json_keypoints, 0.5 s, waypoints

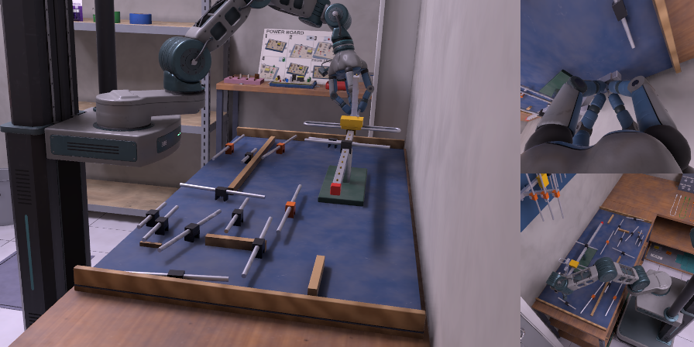R 638 262 149, 27 -33 -91, 96 14 23, 14, tips 0 -16 158, 16 0 158, 0 17 158, -17 0 158. Base. Camera 696 -1388 445, -18 94 -29, 98 20 3
{"arm": {"points": [605.8, 300.9, 258.2, 621.3, 259.3, 145.4, 654.2, 264.1, 153.4], "thumb": [0.0, -16.1, 157.9], "index": [16.1, 0.0, 157.5], "middle": [0.0, 17.2, 158.1], "ring": [-16.7, 0.0, 157.8]}, "base": [0.0, 0.0, 0.000]}

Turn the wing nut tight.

{"arm": {"points": [605.8, 300.9, 258.2, 629.1, 265.1, 145.6, 646.4, 258.4, 153.1], "thumb": [0.0, -15.2, 156.5], "index": [16.4, 0.0, 156.8], "middle": [0.0, 13.7, 156.0], "ring": [-15.9, 0.0, 157.2]}}
